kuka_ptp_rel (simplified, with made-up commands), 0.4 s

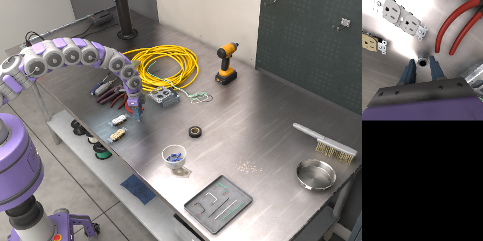R joints -12 23 -2 14 1 18 38, 647 160 40, 1 0 -100, 39 92 0, 36. Torso joints 212. Base. Camera 589 -1196 1178, 14 73 -67, 97 -25 -7

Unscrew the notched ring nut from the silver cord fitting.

PTP_REL {A1 -2.75, A2 0.01, A3 2.29, A4 -0.01, A5 -1.80, A6 0.06, A7 47.13}
